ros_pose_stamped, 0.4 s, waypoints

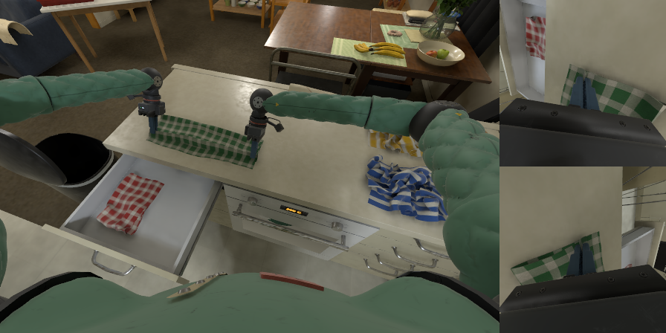R 637 -14 934, -48 14 -87, -83 25 50, 3. L 773 421 932, -48 15 -86, 83 -26 -50, 3. Base. Head 0 55. Camera 133 1 1580, 57 0 -82, 0 -100 0
right_pose: {position: {x: 0.6374, y: -0.0145, z: 0.9340}, orientation: {x: 0.575, y: -0.776, z: -0.206, w: 0.156}}
right_gripper: {position: 0.0025}
left_pose: {position: {x: 0.7735, y: 0.4214, z: 0.9324}, orientation: {x: -0.777, y: -0.573, z: 0.155, w: 0.208}}
left_gripper: {position: 0.0026}
base: {forward: 0.0000, left: 0.0000, turn_left: 0.000}
head: {pan: -0.002, tilt: 0.959}

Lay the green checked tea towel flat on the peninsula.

right_pose: {position: {x: 0.6369, y: -0.0139, z: 0.9337}, orientation: {x: 0.590, y: -0.797, z: -0.102, w: 0.079}}
right_gripper: {position: 0.0000}
left_pose: {position: {x: 0.7718, y: 0.4224, z: 0.9313}, orientation: {x: -0.798, y: -0.589, z: 0.078, w: 0.105}}
left_gripper: {position: 0.0025}
base: {forward: 0.0001, left: -0.0001, turn_left: 0.000}
